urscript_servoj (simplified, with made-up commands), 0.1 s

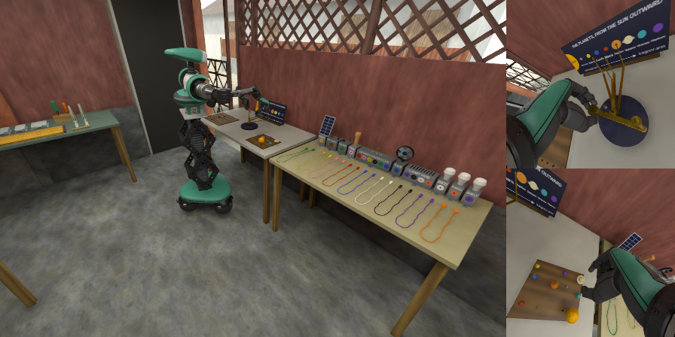R joints 96 77 -98 113 -114 57 -138, 500 -317 1071, 0 0 -100, 100 2 0, 20, tips 15 22 125, 15 72 125, 6 43 74, -10 40 66, -21 39 60. L joints 37 9 -44 99 -9 -110 77, 506 69 997, 7 -2 -100, -75 -66 -3, 15, tips 15 -31 124, 24 -61 125, 5 -60 125, -10 -43 56, -22 -42 51. Torso joints 360. Base. Camera -320 -1976 1659, 34 78 -53, 92 -40 -1
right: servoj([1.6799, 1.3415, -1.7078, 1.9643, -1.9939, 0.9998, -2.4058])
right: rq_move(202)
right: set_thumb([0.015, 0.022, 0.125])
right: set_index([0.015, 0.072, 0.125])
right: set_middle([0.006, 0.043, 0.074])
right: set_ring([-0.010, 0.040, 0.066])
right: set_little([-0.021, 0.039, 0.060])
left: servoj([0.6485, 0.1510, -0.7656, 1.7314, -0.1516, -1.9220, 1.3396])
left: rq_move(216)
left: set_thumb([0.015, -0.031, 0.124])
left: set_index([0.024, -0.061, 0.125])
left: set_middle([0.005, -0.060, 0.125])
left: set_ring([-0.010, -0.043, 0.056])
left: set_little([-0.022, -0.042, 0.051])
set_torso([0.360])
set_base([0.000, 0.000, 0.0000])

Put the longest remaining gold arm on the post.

right: set_thumb([0.015, 0.023, 0.125])
right: set_index([0.015, 0.072, 0.126])
right: set_middle([0.006, 0.043, 0.075])
right: set_ring([-0.010, 0.041, 0.065])
right: set_little([-0.021, 0.039, 0.059])
left: servoj([0.6515, 0.1318, -0.7743, 1.6840, -0.1592, -1.8883, 1.3532])
left: rq_move(254)
left: set_thumb([0.017, -0.052, 0.117])
left: set_index([0.022, -0.049, 0.121])
left: set_middle([0.006, -0.051, 0.121])
left: set_ring([-0.011, -0.042, 0.056])
left: set_little([-0.022, -0.042, 0.050])
